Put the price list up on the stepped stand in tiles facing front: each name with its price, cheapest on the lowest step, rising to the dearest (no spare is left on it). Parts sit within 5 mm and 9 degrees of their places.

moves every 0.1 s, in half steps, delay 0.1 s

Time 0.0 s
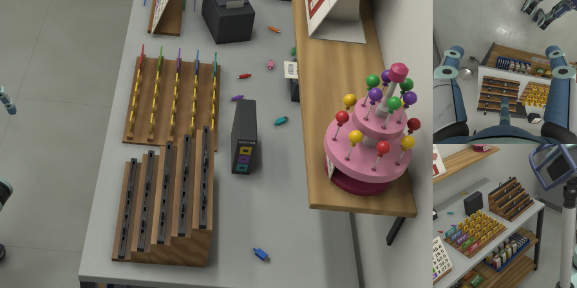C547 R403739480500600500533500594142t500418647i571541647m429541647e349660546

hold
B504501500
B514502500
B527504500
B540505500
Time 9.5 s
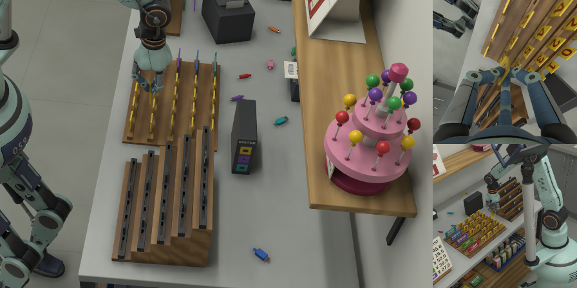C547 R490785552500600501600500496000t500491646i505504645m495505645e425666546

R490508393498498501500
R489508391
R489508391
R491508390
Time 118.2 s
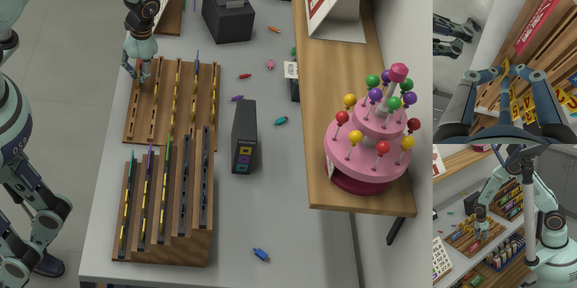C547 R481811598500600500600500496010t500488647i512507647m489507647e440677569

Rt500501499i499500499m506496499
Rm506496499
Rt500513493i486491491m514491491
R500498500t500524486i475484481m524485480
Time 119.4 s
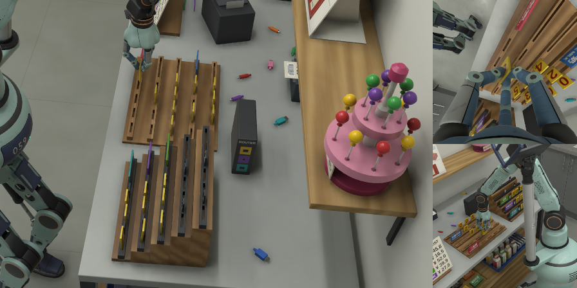C547 R482793586500600500600500496000t500492646i505505645m495505646e428667557

R504476393
R501480389m528479472
R499480388498498501500
R499480388
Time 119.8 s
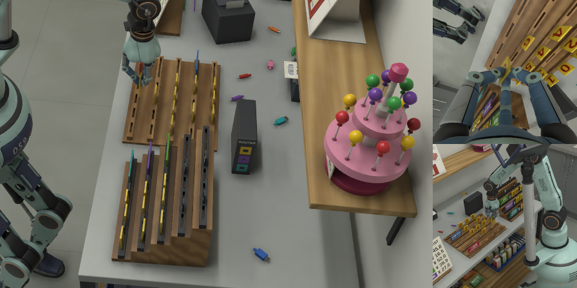C547 R483787562500600501600500496000t500492646i505505645m495505646e421664548

R501482389
R505482388
R510480389
R516480389m527478471
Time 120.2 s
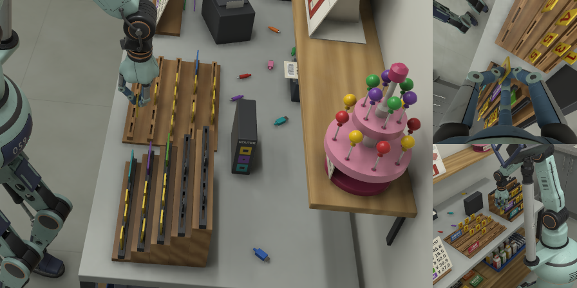C547 R484783539500600501600501497000t500492646i505505645m495505646e419663542

R524480389
R532480393498498501500
R537482396
R543482398
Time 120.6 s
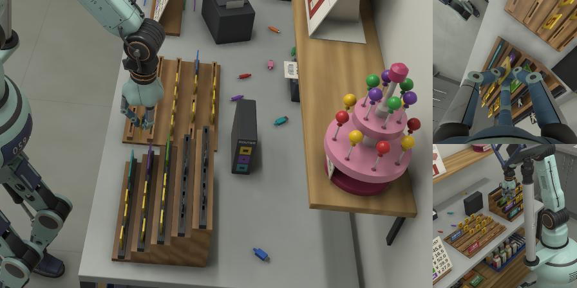C547 R489778515499600501600501498000t500492646i505505645m495505646e423666536

R548480399
R553480402
R553482403
R553482403
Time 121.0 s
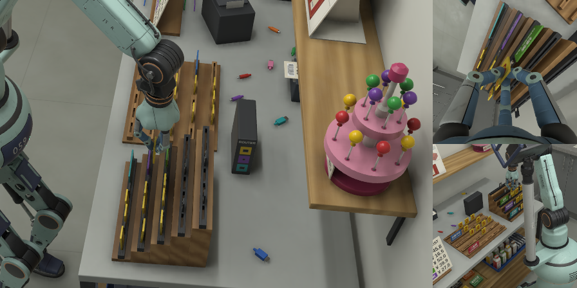C547 R500774494499600501600501498000t500492646i505505645m495505646e433673527

R551480402498498501500
R547482403t501528480m527477471
R543488402
R535508411
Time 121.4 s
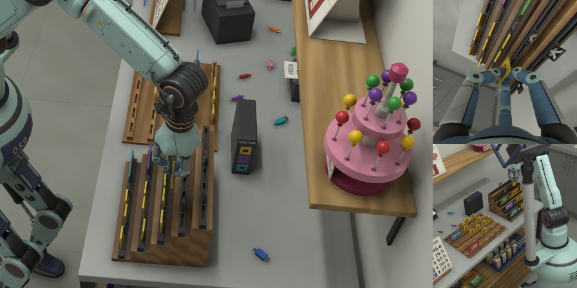C547 R510770472498600501600502499000t500492646i505505644m495505646e443684515

R525528426t501528480
R513534459t501528480
R504530486t501528480
R500520500t501528480
